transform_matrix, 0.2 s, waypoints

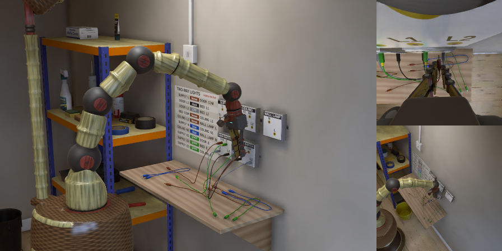R 592 -379 215, 19 -7 -98, -33 -94 0, 10. Base. Camera -1266 -1382 854, 80 55 -24, 57 -82 0
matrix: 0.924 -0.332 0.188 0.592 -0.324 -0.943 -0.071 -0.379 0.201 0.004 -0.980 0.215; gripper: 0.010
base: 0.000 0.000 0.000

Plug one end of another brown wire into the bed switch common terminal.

matrix: 0.925 -0.331 0.186 0.593 -0.324 -0.944 -0.070 -0.379 0.199 0.004 -0.980 0.214; gripper: 0.000
